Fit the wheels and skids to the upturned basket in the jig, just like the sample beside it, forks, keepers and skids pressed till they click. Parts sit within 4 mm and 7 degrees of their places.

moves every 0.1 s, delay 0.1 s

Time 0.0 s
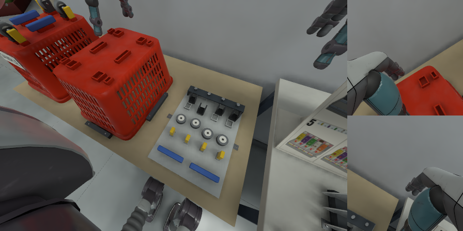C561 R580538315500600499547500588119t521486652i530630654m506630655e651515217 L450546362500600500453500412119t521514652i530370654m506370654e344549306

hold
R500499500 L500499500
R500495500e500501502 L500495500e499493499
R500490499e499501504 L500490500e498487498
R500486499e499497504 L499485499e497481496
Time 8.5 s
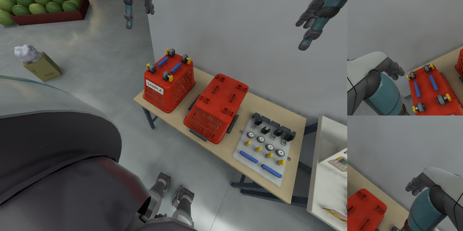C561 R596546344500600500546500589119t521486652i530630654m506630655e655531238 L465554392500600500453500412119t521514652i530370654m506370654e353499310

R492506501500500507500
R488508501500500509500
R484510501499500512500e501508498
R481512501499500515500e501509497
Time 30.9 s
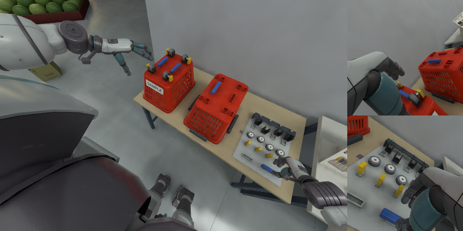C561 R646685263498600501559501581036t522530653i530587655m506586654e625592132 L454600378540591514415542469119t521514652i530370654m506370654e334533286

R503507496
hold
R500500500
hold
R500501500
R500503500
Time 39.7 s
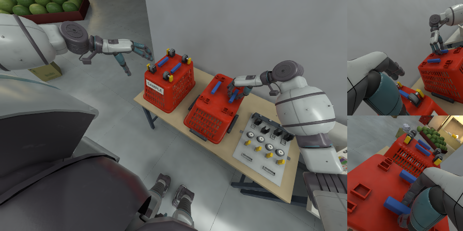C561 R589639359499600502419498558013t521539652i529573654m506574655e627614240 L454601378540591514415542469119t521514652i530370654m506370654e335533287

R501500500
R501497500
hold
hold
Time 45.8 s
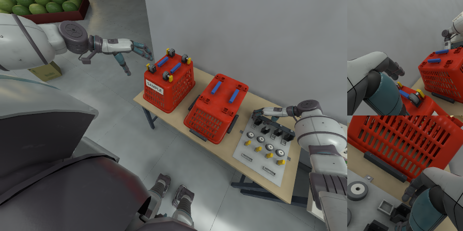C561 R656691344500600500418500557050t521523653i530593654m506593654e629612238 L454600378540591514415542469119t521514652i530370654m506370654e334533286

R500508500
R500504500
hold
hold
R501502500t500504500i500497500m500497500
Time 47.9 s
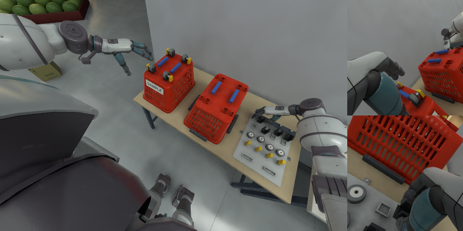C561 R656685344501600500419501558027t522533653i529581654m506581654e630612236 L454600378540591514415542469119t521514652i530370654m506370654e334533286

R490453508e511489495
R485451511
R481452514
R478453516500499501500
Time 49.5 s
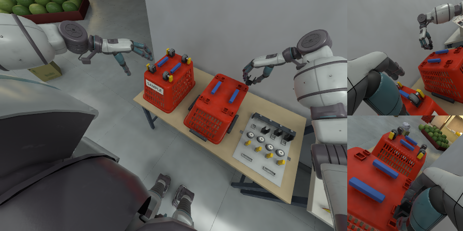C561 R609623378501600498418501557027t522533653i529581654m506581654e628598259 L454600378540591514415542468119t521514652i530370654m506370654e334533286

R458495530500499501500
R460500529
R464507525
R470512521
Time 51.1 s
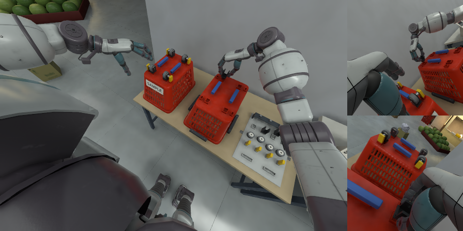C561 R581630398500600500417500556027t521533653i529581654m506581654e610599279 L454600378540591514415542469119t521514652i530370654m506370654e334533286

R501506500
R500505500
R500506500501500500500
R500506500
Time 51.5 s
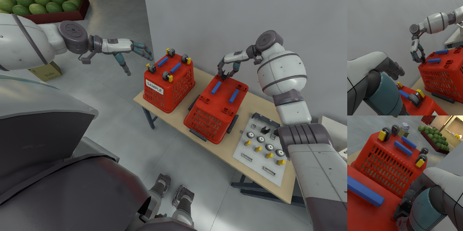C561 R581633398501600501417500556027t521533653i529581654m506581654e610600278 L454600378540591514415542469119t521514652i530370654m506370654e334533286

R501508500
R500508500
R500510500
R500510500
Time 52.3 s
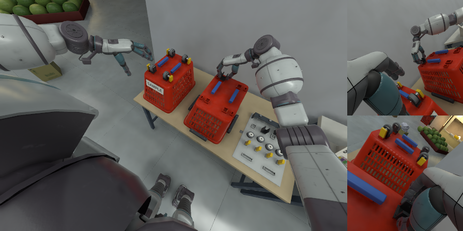C561 R582637399501600503417499556027t521533653i529581654m506581654e610602278 L454600378540591514415542469119t521514652i530370654m506370654e334533287

R501502500
R501499500
R500497500
R500496500
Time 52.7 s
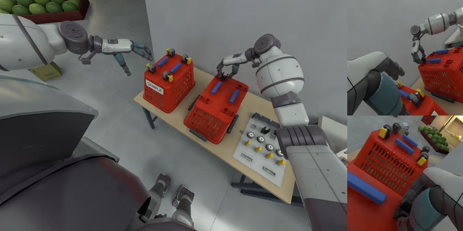C561 R581636398501600502417500556027t521533653i529581654m506581654e609602276 L454600378540591514415542468119t521514652i530370654m506370654e334533286

hold
R500497500
hold
Rt502525493i500485496m500490497
R500500500t501509498i500495499m500497499
R500503500t500499500i500500499m500500499
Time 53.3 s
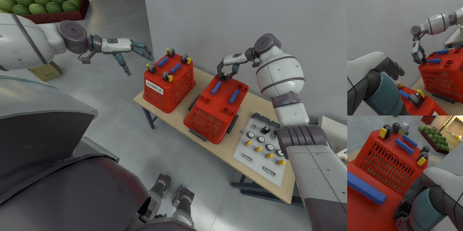C561 R581636398501600502417500556028t522533653i529581654m506581655e609602276 L454600378540591514415542469119t521514652i530370654m506370654e334533286

Ri500500499m500501500
Ri500501500m500501500
R500501499t500500499
R500500499t500498500i500503500m500503500
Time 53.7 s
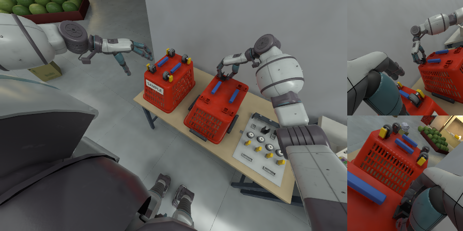C561 R582636399501600502417500556032t522530653i529583654m505583655e609602277 L454600378540591514415542469119t521514652i530370654m506370654e334533286

Rt500494500i500507500m500508499
Rt500492500i500510500m500510499
Rt500494500i500507500m500507500
R500500500t500498500i501502500
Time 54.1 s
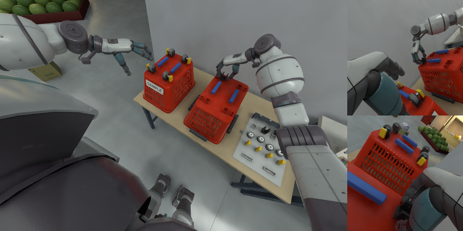C561 R582636398501600502417500556044t521525653i529590654m505590654e609602277 L454600378540591514415542469119t521514652i530370654m506370654e334533286

R500499500i501500500
R500494500
R500487500
R501478499
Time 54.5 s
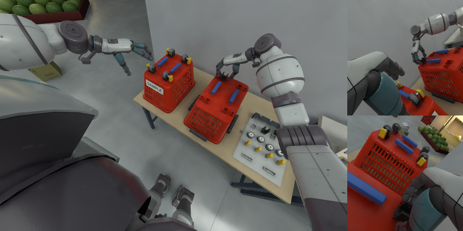C561 R582635398501600502417500556049t521523653i530593654m505593654e610602277 L454600378540591514415542469119t521514652i530370654m506370654e334533286

R504473496
R515472487e517489493
R526478477
R536488469
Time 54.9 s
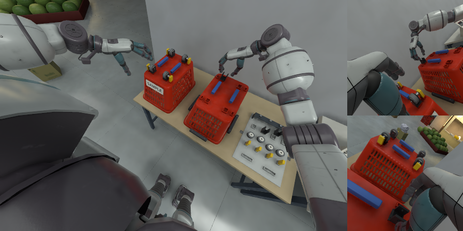C561 R584625396501600502417500556049t521523653i530593654m505593654e614598276 L454600378540591514415542469119t521514652i530370654m506370654e334533286

R540498464499500501500
R542504463
R541509464499501500500
R540515465
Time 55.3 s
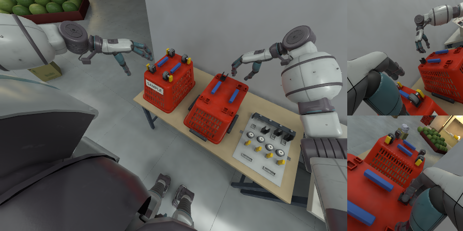C561 R600622382501600502417499556049t521523653i530593654m505593654e624600263 L454600378540591514415542469119t521514652i530370654m506370654e334533286

R540518465
R539521466499501501500
R538524467
R537526468
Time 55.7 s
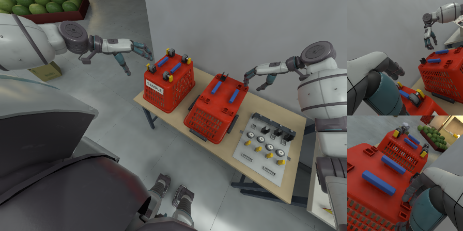C561 R617629367501600502418500557049t521523653i530593654m505593654e631603248 L454600378540591514415542469119t521514652i530370654m506370654e334533286

R537528468
R535531469499501499500
R534532470
R533534472499501500500
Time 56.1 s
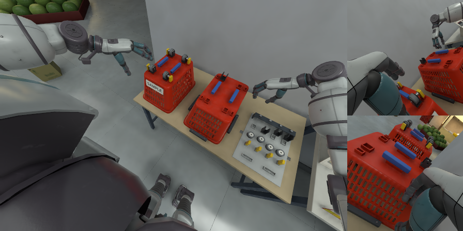C561 R630640355500600501418499558049t521523653i530593654m505593654e635606234 L454600378540591514415542469119t521514652i530370654m506370654e334533286

R532536472e505503476
R530539473
R530539474
R527541476499501500500
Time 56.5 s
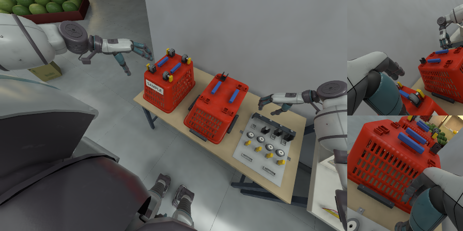C561 R645656342500600500419500559049t521523653i530593654m505593654e637608224 L454600378540591514415542469119t521514652i530370654m506370654e334533286

R526540477
R523537481
R519534484
R515529487
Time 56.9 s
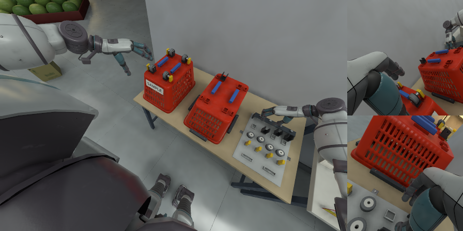C561 R656673332500600500420500559049t521523653i530593654m505593654e636610220 L454600378540591514415542469119t521514652i530370654m506370654e334533286

R512525489
R509519492
R507516494
R504509496
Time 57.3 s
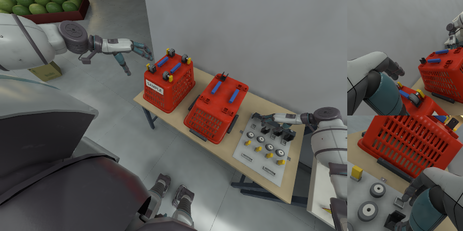C561 R662684328500600500420500559049t521523653i530593654m505593654e635612219 L454600378540591514415542469119t521514652i530370654m506370654e334533286

R501503499500501499500
R500500500
hold
hold
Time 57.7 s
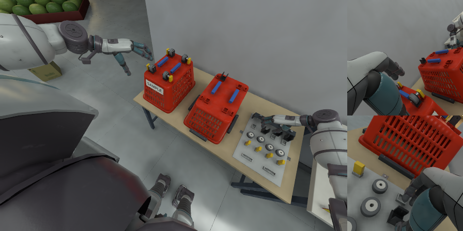C561 R663686327501600500420501560049t521523653i530593654m505593654e635613219 L454600378540591514415542469119t521514652i530370654m506370654e334533286

R500502500
R500505500
R500510501
R500512501
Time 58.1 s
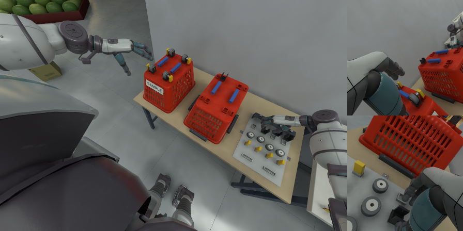C561 R663687327501600500420501560049t521523653i530593654m505593654e634613219 L454600378540591514415542469119t521514652i530370654m506370654e334533286

R499513501
R500513500
R500511499
R500507500
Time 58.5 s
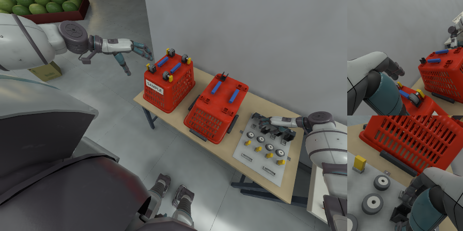C561 R663692327500600499420501560049t521523653i530593654m505593654e633614221 L454600378540591514415542469119t521514652i530370654m506370654e334533286

R500504500
hold
R500500500
hold
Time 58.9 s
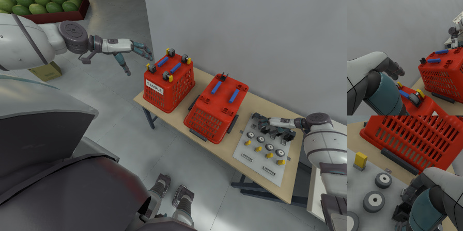C561 R663694327501600500420501560049t521523653i530593654m505593654e632615222 L454600378540591514415542469119t521514652i530370654m506370654e334533286

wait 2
R500501500500499500500t500503500i500498500m500497500
R500502500t500504500i500496500m500495500
R499501500500499500500t500504500
Rt500504500i500496500m500495500
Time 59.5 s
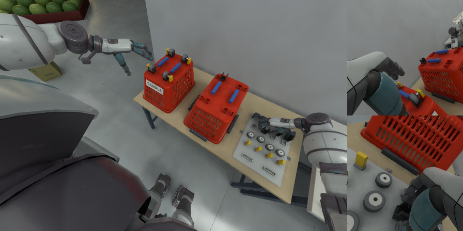C561 R663695327501600500420501559043t521526653i530590654m505589654e632615222 L454600378540591514415542469119t521514652i530370654m506370654e334533286

R500500500i500497500m500495500
Rt500503500i500497500m500495500
Rt500503500i500497500m500495500
Rt500503500i500497500m500495500
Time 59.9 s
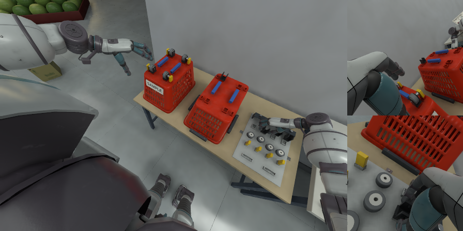C561 R663695327501600500419501559035t522530653i530586654m505583654e632615222 L454600378540591514415542469119t521514652i530370654m506370654e334533286

Rt500499500i500497500m501500500
Ri500497501
R500499500i500497501m500501500
R500494500i500495500
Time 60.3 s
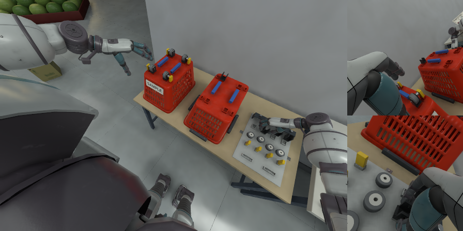C561 R663695327501600500419501559033t522529653i530583654m506583655e632615222 L454600378540591514415542469119t521514652i530370654m506370654e334533286

R500488500i500493500
R499479500t500507499i500495499m500498499
R497472500t502520496i499489496m500493498e509491490
R493465501t503532491i499482493m501490496e511490488
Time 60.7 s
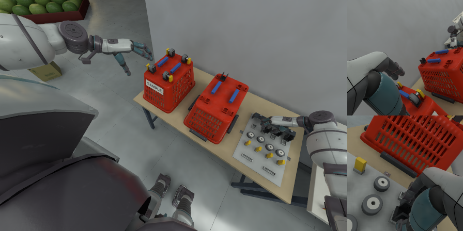C561 R662688327501600500419501559031t521529653i530579655m506582654e633614220 L454600378540591514415542469119t521514652i530370654m506370654e334533286

R487460503t504534489i499479492m501490496
R479459504t504534489i500477492m500489496
R473456507
R468457507500499501500
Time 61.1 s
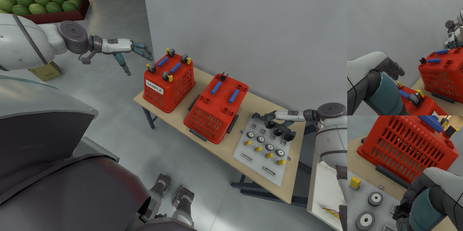C561 R656672328501600500419501559028t521531653i530579655m506580654e637610215 L454600378540591514415542469119t521514652i530370654m506370654e334533286

R465459508
R463462509
R462463510
R460465510500499501500
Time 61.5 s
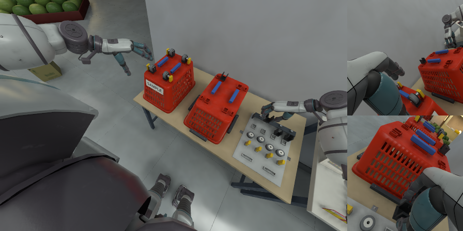C561 R641655332501600500419501558028t521531653i530579655m505580654e639609212 L454600378540591514415542469119t521514652i530370654m506370654e334533286

R459467510
R457469510
R457470511
R455471511
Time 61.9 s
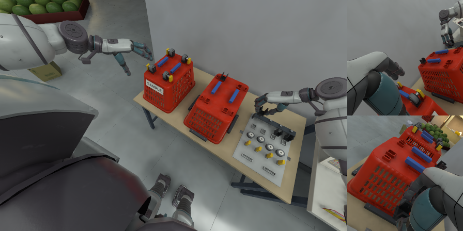C561 R623641336501600500418501558028t521531653i530579655m505580654e639608215 L454600378540591514415542469119t521514652i530370654m506370654e334533286

R454472511500499501500
R454474510
R454475511
R453478511
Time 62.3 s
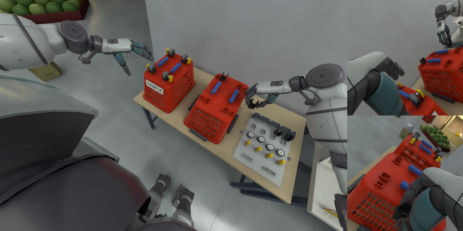C561 R604629340501600500418501557028t521531653i530579655m505580654e637609222 L454600378540591514415542469119t521514652i530370654m506370654e334533286

R452479512500499501500
R451480512
R449483512
R449486512
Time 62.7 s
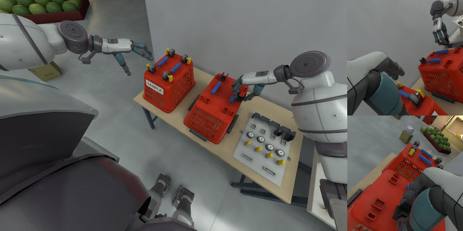C561 R583621345501600499417501556028t521531653i530579655m505580654e633610233 L454600378540591514415542469119t521514652i530370654m506370654e334533286

R448490511
R450495511
R453502511500499501500
R459510509
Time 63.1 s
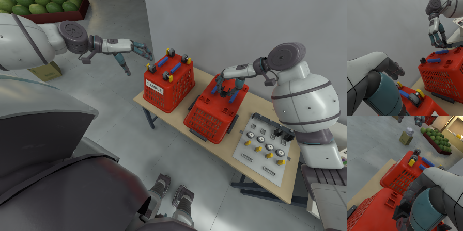C561 R562617350500600499417501556028t521531653i530579655m505580654e626612245 L454600378540591514415542469119t521514652i530370654m506370654e334533286

R467517507
R478521504501500500500
R488522502
R495519501
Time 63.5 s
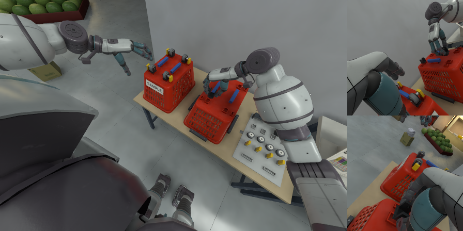C561 R550625352500600499417501556028t521531653i530579655m505580654e619616250 L454600378540591514415542469119t521514652i530370654m506370654e334533286

R498515500
R499508500
hold
hold
